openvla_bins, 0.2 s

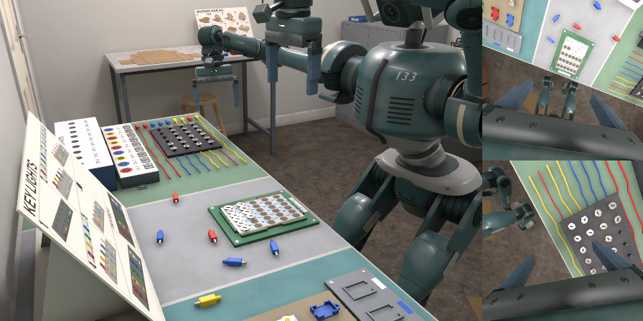R -76 -175 1311, 8 96 27, -98 12 -13, 110. L 97 -153 806, 3 91 41, -54 -33 77, 110. Base. Camera 501, -3 -91 -41

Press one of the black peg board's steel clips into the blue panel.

123 140 122 136 145 133 255 128 128 128 128 128 128 255 128 128 128
